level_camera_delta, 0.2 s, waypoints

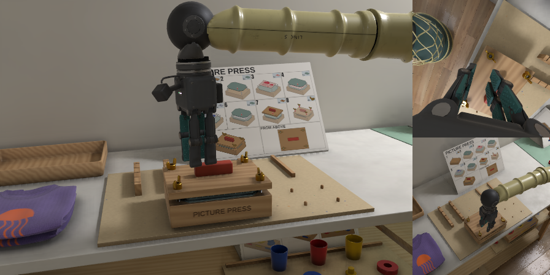R -23 222 715, 1 100 -1, -37 1 93, 32. Base. Camera 376, -1 26 97, 100 4 0

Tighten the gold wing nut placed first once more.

R479501496500455501500 B500500500
